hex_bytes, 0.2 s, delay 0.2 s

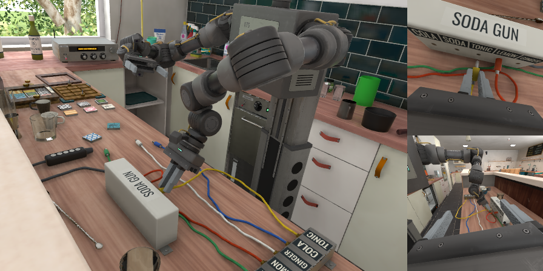R -166 250 1012, 55 7 -83, -81 -21 -55, 110. L -61 472 651, -44 82 -37, -65 0 76, 14. Camera 526, 4 43 90, 100 -9 0

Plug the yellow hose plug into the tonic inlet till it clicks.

80080080080080080000084F80F8298157487DDFF1
